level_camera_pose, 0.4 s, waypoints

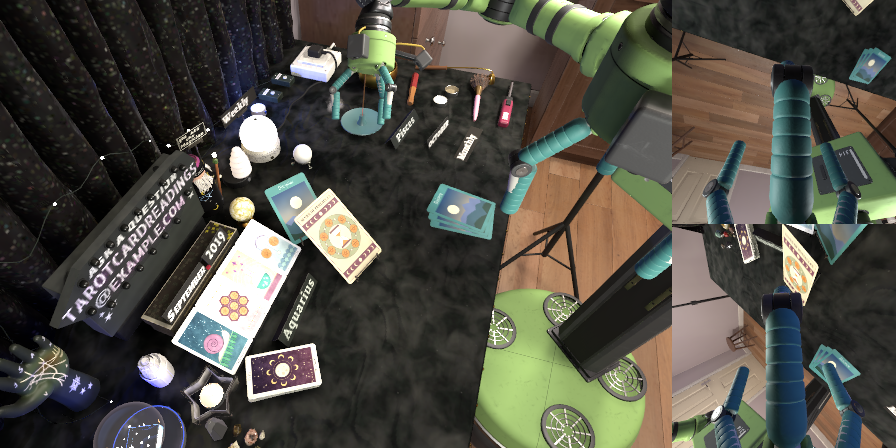R 47 484 601, -7 71 -70, -50 58 64, 102. L 190 259 203, 0 100 0, -41 0 91, 102. Camera 715, -2 80 61, 100 2 0
R512621400493571430450558564102 L548565301500600500459500591102

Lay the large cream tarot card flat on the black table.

R503637397471530409454578541102
